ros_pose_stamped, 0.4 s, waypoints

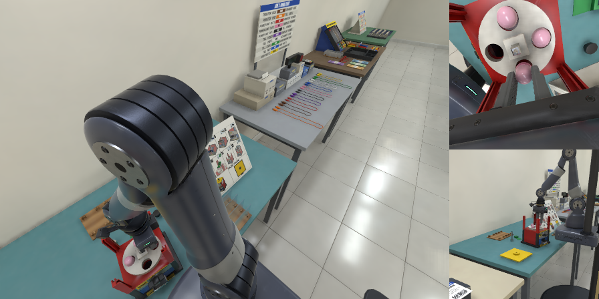R 318 88 934, -1 0 -100, 98 -21 -1, 25. Base. Camera -5 92 1560, 47 -54 -70, -75 -66 0
pose: {position: {x: 0.3179, y: 0.0882, z: 0.9343}, orientation: {x: -0.778, y: -0.628, z: 0.002, w: 0.002}}
gripper: {position: 0.0252}
base: {forward: 0.0000, left: 0.0000, turn_left: 0.000}

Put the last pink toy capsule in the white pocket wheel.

pose: {position: {x: 0.3174, y: 0.0888, z: 0.9176}, orientation: {x: -0.778, y: -0.629, z: 0.001, w: 0.002}}
gripper: {position: 0.0221}
base: {forward: 0.0000, left: 0.0001, turn_left: 0.000}
